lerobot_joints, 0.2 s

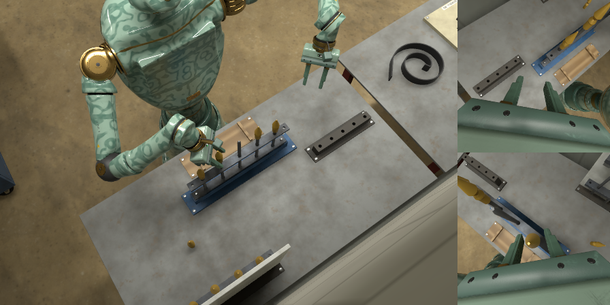R joints 61 29 -47 120 102 -120 62, 455 -72 250, 33 37 -87, 76 -65 1, 42. L joints 101 84 -85 121 126 -83 10, 420 323 289, 32 -37 -87, -77 -64 -1, 42. Torso joints 387. Base. Camera 868 -253 1394, -33 17 -93, 55 83 -4
{"right_j1.pos": 61.4, "right_j2.pos": 29.3, "right_j3.pos": -47.1, "right_j4.pos": 120.3, "right_j5.pos": 102.3, "right_j6.pos": -120.2, "right_j7.pos": 61.6, "right_grip.pos": 38, "left_j1.pos": 100.6, "left_j2.pos": 84.3, "left_j3.pos": -85.1, "left_j4.pos": 121.1, "left_j5.pos": 126.2, "left_j6.pos": -82.9, "left_j7.pos": 10.3, "left_grip.pos": 39, "t1.pos": 387.1, "forward.pos": 0.0, "left.pos": 0.0, "turn_left.pos": 0.0}

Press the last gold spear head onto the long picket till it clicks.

{"right_j1.pos": 64.3, "right_j2.pos": 33.7, "right_j3.pos": -46.4, "right_j4.pos": 123.4, "right_j5.pos": 107.6, "right_j6.pos": -120.6, "right_j7.pos": 64.6, "right_grip.pos": 38, "left_j1.pos": 100.6, "left_j2.pos": 84.3, "left_j3.pos": -85.1, "left_j4.pos": 121.1, "left_j5.pos": 126.1, "left_j6.pos": -82.9, "left_j7.pos": 10.3, "left_grip.pos": 39, "t1.pos": 387.2, "forward.pos": 0.0, "left.pos": 0.0, "turn_left.pos": 0.0}
